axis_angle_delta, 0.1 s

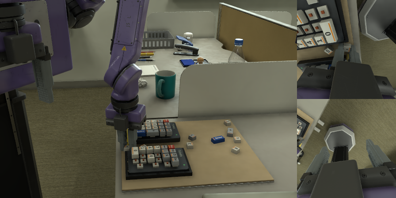R 386 -175 270, 0 0 -100, 0 -100 0, 94. L 352 134 21, -3 8 -100, -95 -31 0, 17. Base. Camera 794 -404 466, -52 75 -40, 82 57 -1

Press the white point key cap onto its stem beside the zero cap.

right position: 0.0 0.0 0.0
left position: 0.1 0.1 -0.2; rotation: 0.11 -0.09 0.99 0.5; gripper: 1.5
base: 0.0 0.0 0.0
